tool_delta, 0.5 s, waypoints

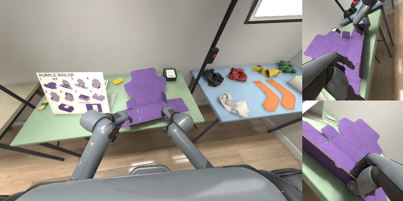R 92 608 334, -6 98 16, -33 -17 93, 0, tips 17 40 122, 24 56 124, 6 55 123, -13 53 121. L -157 546 241, -10 100 -2, -59 -7 -81, 51, tips 17 -1 124, 28 -91 125, 6 -44 75, -13 -40 67. Base. Head -4 52. Camera 661, 0 79 62, 100 0 0

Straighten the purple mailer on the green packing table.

R509497500500499508500t502512495i499491497m500497499r500497499 L500500500500500500501t500500500i500500500m500500500r500500500 B500500500
